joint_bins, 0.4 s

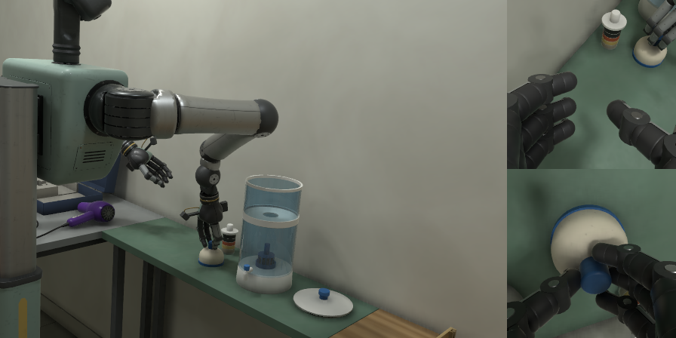R joints 91 21 -120 99 -57 -15 97, 529 -86 869, 21 2 -98, 34 94 9, 20, tips 0 -16 145, 23 10 145, 0 21 148, -23 10 145. L joints 22 57 -22 108 -58 3 142, 553 201 1003, 38 -71 -60, -88 -47 0, 25, tips 0 22 145, 23 -21 147, 0 -21 146, -23 -21 146. Torso joints 807. Camera -698 -1248 1506, 75 62 -22, 65 -75 9

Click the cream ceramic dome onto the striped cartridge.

133 129 129 133 125 131 131 10 128 128 128 128 128 128 128 127 127 128 128 128 127 128 128 128 129 128 128 52 128 128 128 128 128 128 128 128 128 128 128 128 129
